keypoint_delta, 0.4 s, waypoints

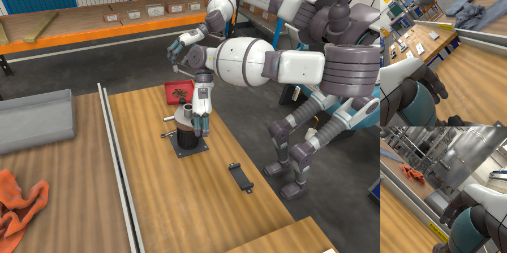R -47 570 1079, -44 89 -9, -75 -43 -51, 43, tips 21 26 153, 30 89 155, 6 90 155. L 43 626 669, 1 100 0, -9 0 100, 42, tips 9 -23 152, 30 -86 155, 6 -85 155. Base. Camera 1528, 1 68 73, 100 -2 0

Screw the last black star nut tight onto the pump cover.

R499501499500499501500500501t500500500m500501500 L474500508499500484497500514t515484500i500500500m500500500 B500500501
